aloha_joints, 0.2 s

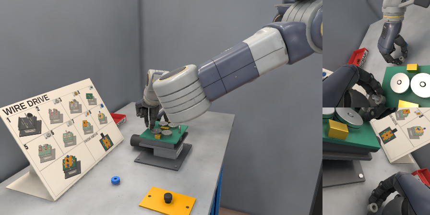R joints 46 47 -85 66 67 -44 -32, 558 -161 16, 0 0 -100, 71 71 0, 13, tips 15 32 125, 24 60 126, 7 60 126, -10 40 66, -22 39 59. L joints 29 65 -97 82 58 -41 10, 537 1 115, 6 -2 -100, -64 77 -6, 12, tips 15 -33 124, 24 -61 126, 6 -59 125, -10 -43 56, -22 -42 51. Torso joints 681. Base. Camera 190 797 486, 34 -88 -33, -93 -35 0
[0.504, 1.139, -1.684, 1.424, 1.013, -0.714, 0.167, 0.13, 0.015, -0.033, 0.124, 0.024, -0.061, 0.126, 0.006, -0.059, 0.125, -0.010, -0.043, 0.056, -0.022, -0.042, 0.051, 0.797, 0.825, -1.480, 1.151, 1.176, -0.767, -0.551, 0.14, 0.015, 0.032, 0.125, 0.024, 0.060, 0.126, 0.007, 0.060, 0.126, -0.010, 0.040, 0.066, -0.022, 0.039, 0.059, 0.681, 0.000, 0.000, 0.000]

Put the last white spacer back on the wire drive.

[0.510, 1.152, -1.674, 1.443, 1.020, -0.732, 0.171, 0.24, 0.015, -0.027, 0.124, 0.024, -0.067, 0.126, 0.006, -0.067, 0.125, -0.010, -0.042, 0.058, -0.022, -0.041, 0.052, 0.798, 0.824, -1.481, 1.153, 1.175, -0.767, -0.550, 0.09, 0.015, 0.035, 0.124, 0.024, 0.058, 0.125, 0.007, 0.058, 0.125, -0.010, 0.040, 0.066, -0.021, 0.039, 0.059, 0.681, 0.000, 0.000, 0.000]
